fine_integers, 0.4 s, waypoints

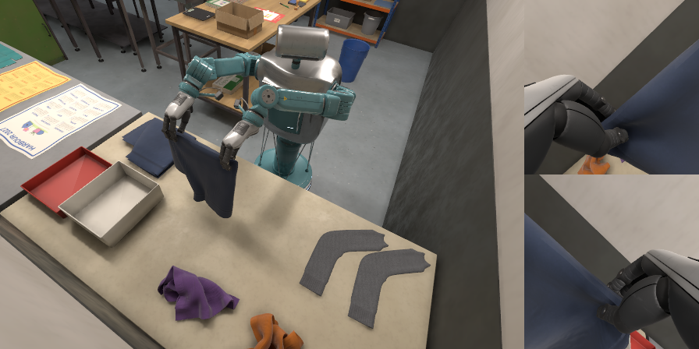R 760 -124 1109, 33 0 -94, 94 1 33, 3, tips 16 40 123, 22 59 125, 5 58 126. L 758 84 1108, 33 0 -94, -94 -1 -33, 2, tips 19 -41 123, 22 -59 126, 5 -57 125. Base. Camera 1142 386 1684, -55 -27 -79, -52 85 7
76002,-12449,110870,20310,20485,3423,341,1603,4021,12292,2153,5878,12515,528,5846,12573,75821,8365,110815,-20425,20290,-3484,193,1897,-4098,12300,2217,-5924,12575,546,-5657,12511,0,0,0

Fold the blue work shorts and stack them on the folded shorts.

75975,-12473,110916,20304,20478,3426,0,2047,7560,10292,1977,3375,11298,510,4452,11891,75786,8410,110844,-20426,20278,-3494,0,2043,-7556,10365,1938,-3280,11293,478,-4400,11829,1,2,-3
